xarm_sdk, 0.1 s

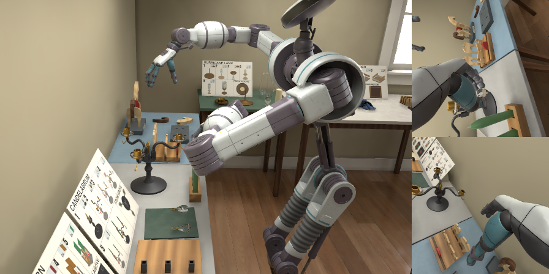R 623 -489 1171, -1 0 -100, 85 53 0, 119, tips 21 -14 152, 30 130 154, 6 130 154. L 453 -184 941, 53 35 -77, -49 87 5, 25, tips 22 -35 153, 33 -80 155, 9 -80 154. Base. Camera 564 1438 1653, -8 -92 -37, -100 7 4
right.set_servo_cartesian([622.9, -489.2, 1170.6, -179.8, -0.5, 122.2])
right.set_gripper_position(850)
right.move_thumb(21.3, -13.6, 151.9)
right.move_index(29.9, 129.7, 153.6)
right.move_middle(5.8, 130.3, 154.5)
left.set_servo_cartesian([452.9, -184.0, 940.8, 176.3, 39.4, -152.9])
left.set_gripper_position(177)
left.move_thumb(21.6, -34.7, 152.9)
left.move_index(33.4, -80.1, 154.5)
left.move_middle(8.7, -79.6, 154.2)
base.move(0.0, 0.0, 0.0)

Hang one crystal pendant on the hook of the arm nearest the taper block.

right.set_servo_cartesian([623.2, -489.0, 1170.6, -179.8, -0.4, 122.2])
right.move_thumb(21.2, -13.5, 151.9)
right.move_index(30.0, 129.5, 153.6)
right.move_middle(5.7, 130.2, 154.5)
left.set_servo_cartesian([466.8, -182.0, 931.9, 177.1, 39.6, -152.3])
left.set_gripper_position(73)
left.move_thumb(22.6, -45.6, 150.1)
left.move_index(32.5, -74.2, 152.9)
left.move_middle(8.6, -74.9, 152.4)
base.move(0.0, -0.2, 0.0)
